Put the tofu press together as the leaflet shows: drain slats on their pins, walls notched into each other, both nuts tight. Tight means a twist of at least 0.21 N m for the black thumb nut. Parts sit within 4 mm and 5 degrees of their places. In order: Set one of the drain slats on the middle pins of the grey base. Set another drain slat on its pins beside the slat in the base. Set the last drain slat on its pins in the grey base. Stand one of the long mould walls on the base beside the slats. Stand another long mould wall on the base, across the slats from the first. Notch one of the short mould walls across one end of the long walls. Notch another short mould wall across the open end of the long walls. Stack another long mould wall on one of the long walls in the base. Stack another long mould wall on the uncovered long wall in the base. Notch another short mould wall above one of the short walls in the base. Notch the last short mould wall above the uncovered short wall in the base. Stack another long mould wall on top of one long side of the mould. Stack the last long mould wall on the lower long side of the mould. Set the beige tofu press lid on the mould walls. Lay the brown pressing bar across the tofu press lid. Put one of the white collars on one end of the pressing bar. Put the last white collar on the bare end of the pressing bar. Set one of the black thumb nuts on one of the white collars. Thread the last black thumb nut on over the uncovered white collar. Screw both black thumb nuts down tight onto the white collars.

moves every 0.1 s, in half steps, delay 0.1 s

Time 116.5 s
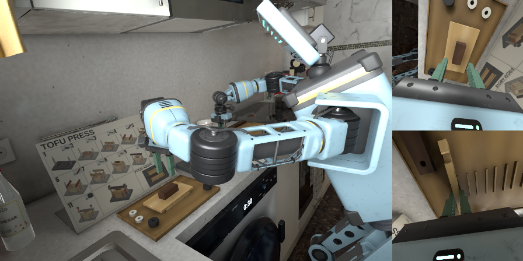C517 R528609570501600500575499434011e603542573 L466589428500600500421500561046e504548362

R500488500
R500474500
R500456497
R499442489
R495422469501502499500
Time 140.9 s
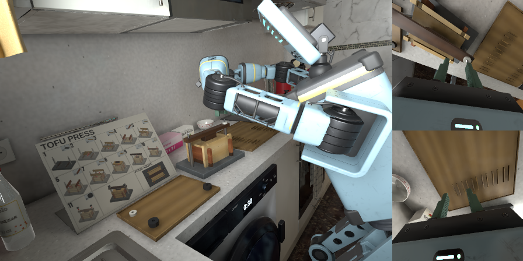C517 R541581577500600500567500426042e617531577 L520564508500600501548499588039e515527432

L421514406499472499500e459510407
L421516406499472499500e466512408
L419518404500472500500e472516405
L419522404500470500500e479514409
L421520406500470500500
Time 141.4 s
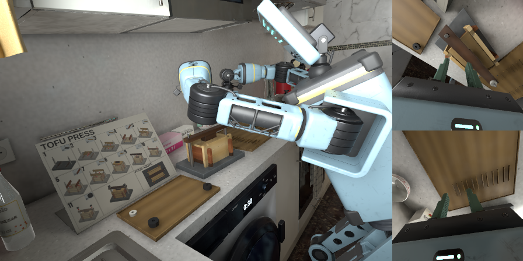C517 R540581577500600500567500426042e617531577 L496567480500600502522499598039e503531401

L421520406499468499500
L421522406497468500500
L419520404499468501500
L421520406500468500500e505512435
L421520406500470500500
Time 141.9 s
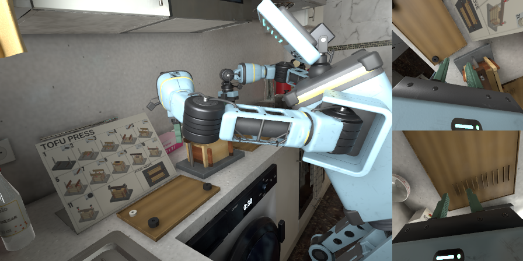C517 R540581577500600500567500426042e617531577 L476572457500600501495499600039e501536384

L421520406500470500500
L421522406500470500500
L422526407499470501500
L422534407499472501500e504512471
L425548412500472500500e502514480
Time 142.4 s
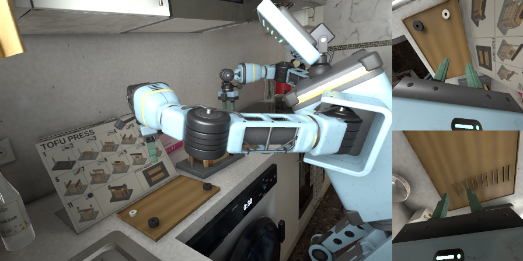C517 R540581577500600500567500426042e617531577 L452579429499600501465499594039e503540370

Re501494499 L432560420500474500500
L447572439499478501500
L464574460499482501500
L482568478
L494540495499496501500
